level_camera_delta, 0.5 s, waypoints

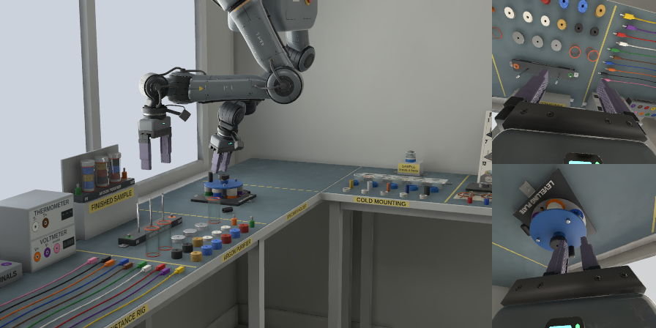R -96 542 2689, -22 95 24, -75 0 -66, 27. L -251 416 2158, 0 100 0, -42 0 -91, 94. Base. Camera 662, 0 19 98, 100 1 0

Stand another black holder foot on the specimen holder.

R520527448469574487500 L500500500 B500500500
